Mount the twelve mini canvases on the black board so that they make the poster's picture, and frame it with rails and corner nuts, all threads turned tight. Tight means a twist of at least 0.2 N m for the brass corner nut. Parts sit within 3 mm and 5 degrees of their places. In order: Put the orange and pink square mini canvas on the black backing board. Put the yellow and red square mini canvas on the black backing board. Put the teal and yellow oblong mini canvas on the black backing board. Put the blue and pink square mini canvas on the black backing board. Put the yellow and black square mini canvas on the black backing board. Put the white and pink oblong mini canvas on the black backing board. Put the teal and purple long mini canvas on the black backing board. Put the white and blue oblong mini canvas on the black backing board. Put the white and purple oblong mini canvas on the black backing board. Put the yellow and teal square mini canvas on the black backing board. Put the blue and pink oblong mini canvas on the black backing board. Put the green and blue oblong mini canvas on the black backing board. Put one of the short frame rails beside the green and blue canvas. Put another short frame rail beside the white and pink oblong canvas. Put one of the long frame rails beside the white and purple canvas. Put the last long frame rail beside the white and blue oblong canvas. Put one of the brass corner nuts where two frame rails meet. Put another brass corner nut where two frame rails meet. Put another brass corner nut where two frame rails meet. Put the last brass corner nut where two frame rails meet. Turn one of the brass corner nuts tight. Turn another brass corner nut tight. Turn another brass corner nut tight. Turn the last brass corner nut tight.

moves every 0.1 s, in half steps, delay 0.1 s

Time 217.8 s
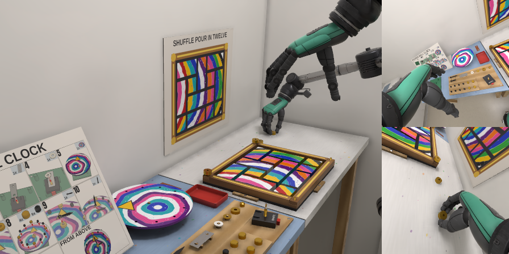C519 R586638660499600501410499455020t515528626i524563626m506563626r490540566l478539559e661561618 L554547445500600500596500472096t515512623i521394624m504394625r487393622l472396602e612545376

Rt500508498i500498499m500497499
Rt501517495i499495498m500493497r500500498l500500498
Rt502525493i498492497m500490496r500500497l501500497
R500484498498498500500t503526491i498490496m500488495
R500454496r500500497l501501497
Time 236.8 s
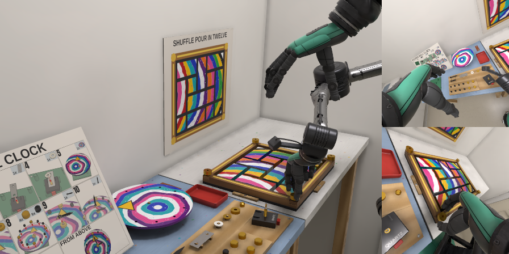C519 R571627506499600501498499600035t515521624i524572626m506572625r490541565l478540559e605562555 L554547445500600500596500472096t515512623i521394624m504394625r487393622l472396602e611546376

R502474500r500499501l501500501e494476502
hold
hold
hold
B500501499
R500498500 B502503489
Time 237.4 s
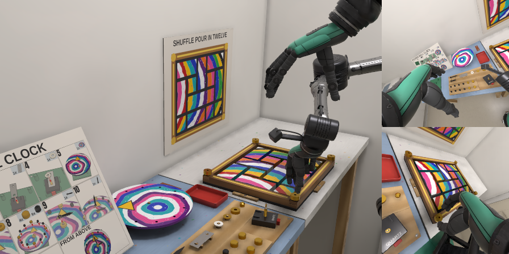C519 R571623506499600501498499600035t515521624i524572626m506572625r490540566l479540560e604559555 L554547445500600500596500472096t515512623i521394624m504394625r487393622l472396602e611546376

B505506472
B508509454
R496502502 B510512441
B511513435
B511512436
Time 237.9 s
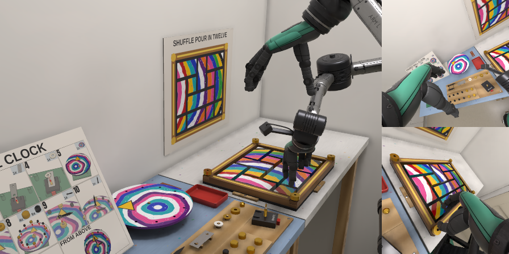C519 R569623518499600501514499599035t515521624i524572626m506572625r490540566l479540560e609559561 L542547461500600500590500457096t515512623i521394624m504394625r487393622l472396602e588546383

B510511443
B507509457
B504505475
hold
hold
